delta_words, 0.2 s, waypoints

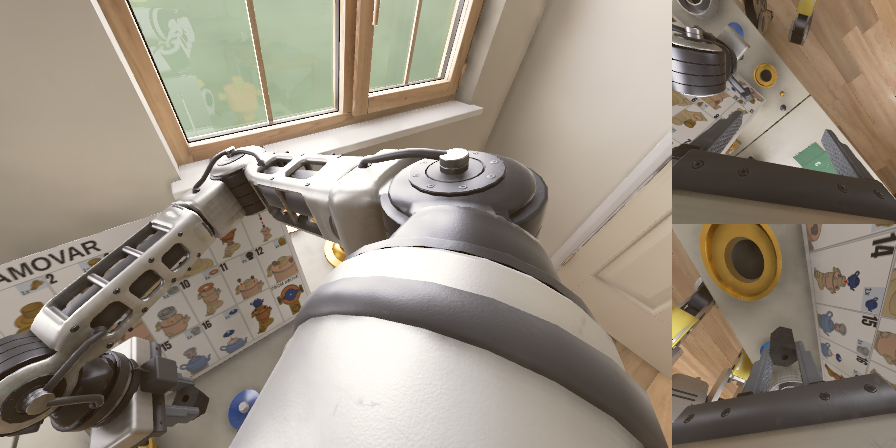R -223 442 89, 21 97 13, -51 0 86, 32. L -361 206 -31, 0 100 0, -41 0 -91, 110. Base. Head -66 43. Camera 526, 0 69 73, 100 0 0

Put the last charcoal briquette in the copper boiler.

R right 26 up 35 away 34 cw 13 close 32 L right 0 B500500500
